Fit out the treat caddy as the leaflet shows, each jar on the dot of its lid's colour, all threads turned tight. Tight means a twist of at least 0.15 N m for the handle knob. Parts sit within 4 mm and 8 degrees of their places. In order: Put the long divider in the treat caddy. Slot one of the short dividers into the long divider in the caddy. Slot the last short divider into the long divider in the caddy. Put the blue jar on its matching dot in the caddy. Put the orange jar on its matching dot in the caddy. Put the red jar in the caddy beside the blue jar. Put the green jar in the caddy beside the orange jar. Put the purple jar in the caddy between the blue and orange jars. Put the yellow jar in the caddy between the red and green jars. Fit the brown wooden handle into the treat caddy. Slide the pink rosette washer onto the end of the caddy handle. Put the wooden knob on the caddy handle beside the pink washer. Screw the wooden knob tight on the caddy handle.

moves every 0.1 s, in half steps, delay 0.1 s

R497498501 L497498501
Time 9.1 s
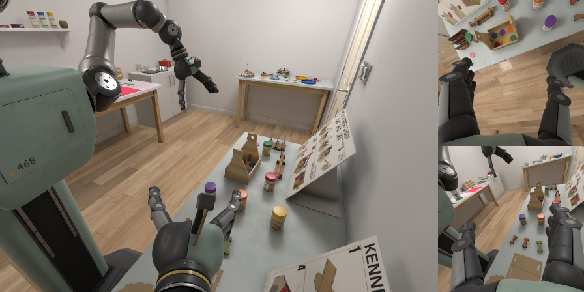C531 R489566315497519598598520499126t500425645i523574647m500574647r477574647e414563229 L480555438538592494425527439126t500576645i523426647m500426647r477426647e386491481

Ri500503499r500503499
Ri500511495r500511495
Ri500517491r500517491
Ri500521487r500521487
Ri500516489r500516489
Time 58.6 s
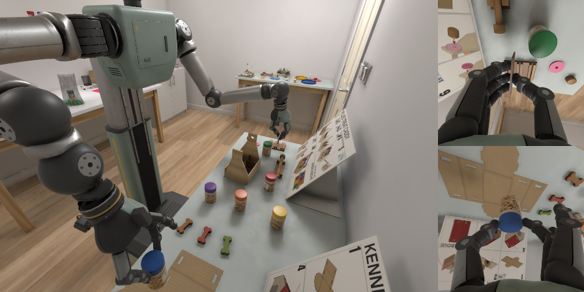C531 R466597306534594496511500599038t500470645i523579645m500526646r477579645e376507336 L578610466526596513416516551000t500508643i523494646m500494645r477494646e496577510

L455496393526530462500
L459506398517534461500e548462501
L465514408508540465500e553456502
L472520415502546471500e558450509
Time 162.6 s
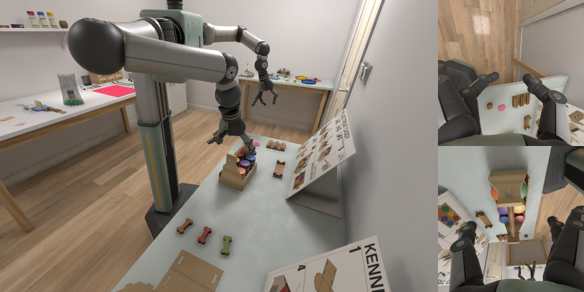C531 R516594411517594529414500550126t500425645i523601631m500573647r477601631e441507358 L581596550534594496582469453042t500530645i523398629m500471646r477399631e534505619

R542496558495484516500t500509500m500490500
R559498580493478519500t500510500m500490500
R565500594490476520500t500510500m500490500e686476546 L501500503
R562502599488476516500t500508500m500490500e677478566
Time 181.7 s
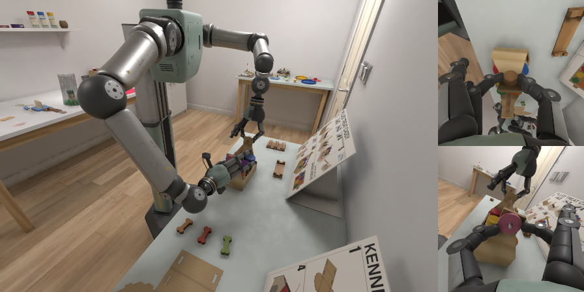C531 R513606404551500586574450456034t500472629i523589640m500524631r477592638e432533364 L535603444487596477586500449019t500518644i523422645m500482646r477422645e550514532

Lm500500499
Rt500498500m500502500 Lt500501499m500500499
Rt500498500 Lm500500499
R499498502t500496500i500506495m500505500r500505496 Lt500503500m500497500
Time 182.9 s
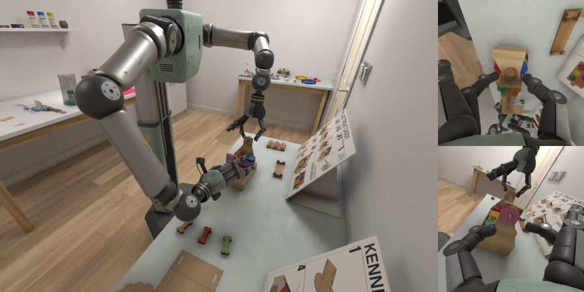C531 R508606396551500586574450456047t500467629i523599633m500531631r477599632e429534365 L536597445487597477586500449041t500530645i523399631m500471647r477399631e551510534

Ri500503498r500504497 L537458586501500494500r500499499
Rr500502498 L545474607501500494500
Rr500504496 L548490614502500492500
Rr500502498 L547500615502500489500e507484600
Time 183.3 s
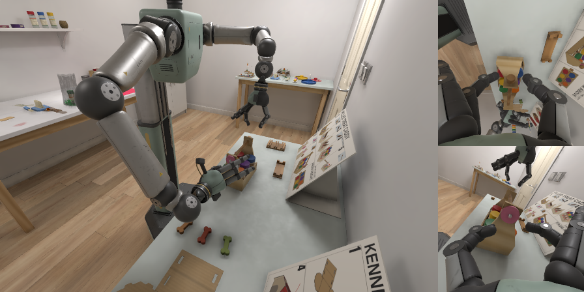C531 R508606396551500586574450456047t500467629i523603629m500531631r477601631e429534365 L543590460490597478586497449041t500530645i523398630m500471647r477398630e554505548

L546504613503498488500i500498498e502484600
L545504614504498486500e494490597
L544506612504498486500e489490591
L545508614506498487500
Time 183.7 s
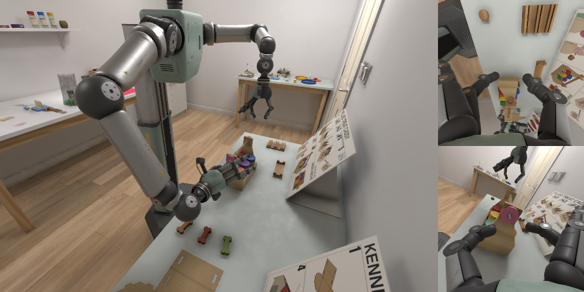C531 R508606396551500586574450456047t500467629i523602630m500531631r477603629e429534365 L554591485500598480586490450041t500530645i523399631m500471647r477398629e555502571

L547506615505498484500
L544508616505498484500
L543508613506496483500
L543508613509496482500
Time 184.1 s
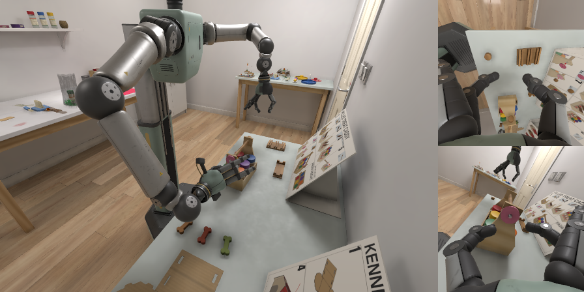C531 R508606396551500586574450456047t500467629i523602630m500531631r477603629e429535365 L565593511511598483585482451041t500530645i523399631m500471647r477398629e549502593

R497498501 L543508613509496482500
L543508613510494480500e457498570
L543508610511494481500e458498561
L533504591509496485500e467502546
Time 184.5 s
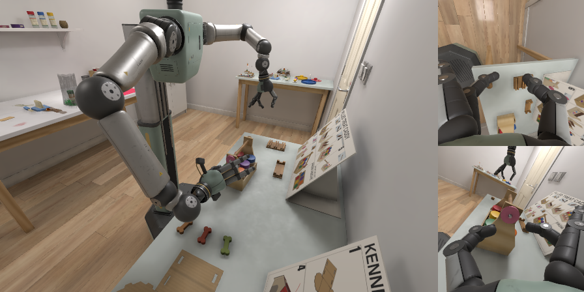C531 R508606396551500586574450456047t500467629i523602630m500531631r477603629e429535365 L575595535526596490584473452041t500530645i523399631m500471647r477398629e540502610

L521504565507496488500
L511502532
L501500510
L499498502
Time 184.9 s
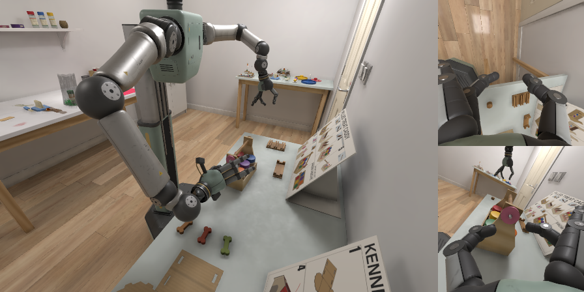C531 R508606396551500586574450456047t500467629i523602630m500531631r477603629e429535365 L581596550534594496582468453041t500530645i523399631m500471647r477398629e534502618

hold
hold
hold
Rt500499502i500500499m500502502r500499501
Rt500491510i500493505m500511510r500492507
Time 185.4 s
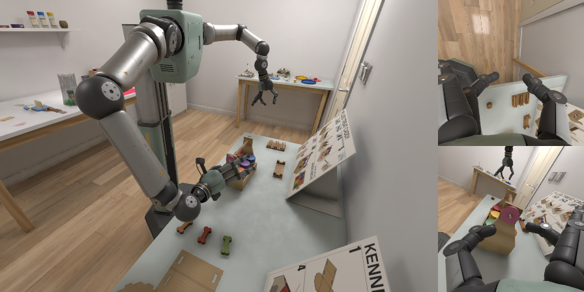C531 R508606396551500586574450456048t500466630i523601631m500532631r477603629e429535365 L581596550534594496582468453041t500530645i523399631m500471647r477398629e534502618

Rt500478516i500485511m500526516r500482513
Rt500466514i500479512m500531513r500477515
Rt500468507i500484508m500526506r500480511
Rr500487506
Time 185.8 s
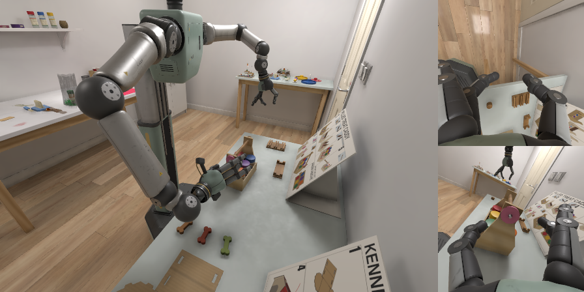C531 R508606396551500586574450456102t500441646i523581644m500561647r477584642e429535365 L581596550534594496582468453041t500530645i523399631m500471647r477398629e534502618

Rt500489498i500495501m500509499
Rm500505499r500497501
hold
R500484500501494505500t500503500i500497500m500496500r500496500
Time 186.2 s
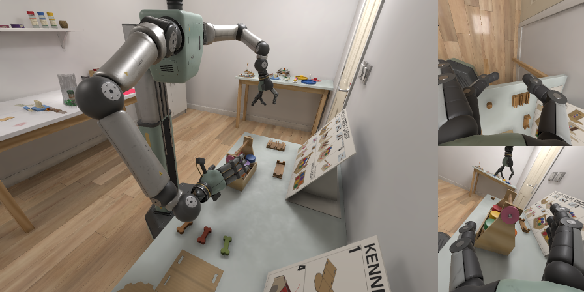C531 R508606396551500586574450456126t500426645i523574646m500573646r477575646e429535365 L581596550534594496582468453041t500530645i523399631m500471647r477398629e534502618

R504458498504486516500t500507500i500493500m500491500r500492500
R515436509508480526500t500510500i500491500m500489500r500490500
R533424534511476532500t500511500i500490500m500489500r500490500
R547428561512478531500t500509500i500490500m500490500r500490500
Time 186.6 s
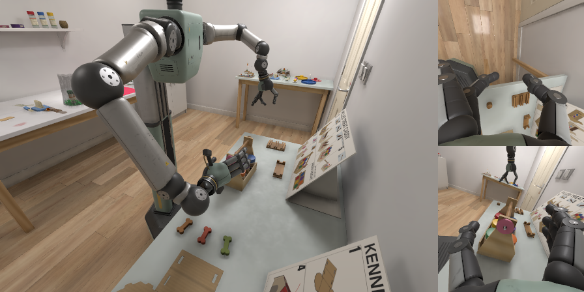C531 R512594399538503592587467465108t500435645i523564647m500561647r477563647e434524361 L581596550534594496582468453041t500530645i523399631m500471647r477398629e534502618

R555448586511482523500t500507500i500489500m500489500r500490500
R558466604511484513500t500506500i500489500m500489500r500489500
R558478608506482506500t500506499i500489500m500489500r500489500
R554486608501482498500t500507499i500489500m500489500r500488500
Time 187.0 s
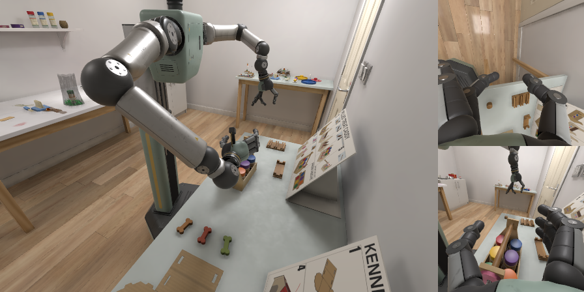C531 R523586417527500596594480473090t500442646i523552647m500550647r477552647e438525361 L581596550534594496582468453041t500530645i523399631m500471647r477398629e534502618

R551490608496480491500t500508499i500489500m500488500r500488500
R547496611493478484500t500509500i500488500m500488500r500488500e581542517
R543502613489476477500t500509500i500488500m500490500r500488500e595532521
R540508618483470471500t500510500i500495500m500495500r500495500e610522527
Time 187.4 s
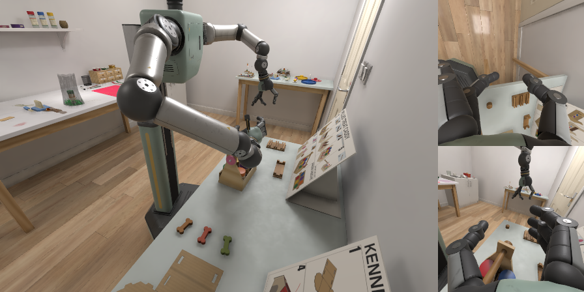C531 R534585441512501599595471489068t500450645i523539647m500536647r477538647e453535364 L581596550534594496582468453041t500530645i523399631m500471647r477398629e534502618

R537514616475466464500t500510500i500495500m500496500r500495500
R530524608468462457500t500510500i500496500m500498500r500497500
R523536603461456448500t500510500r500497500
R518546593459452444500t500507499i500495499m500495499r500495499
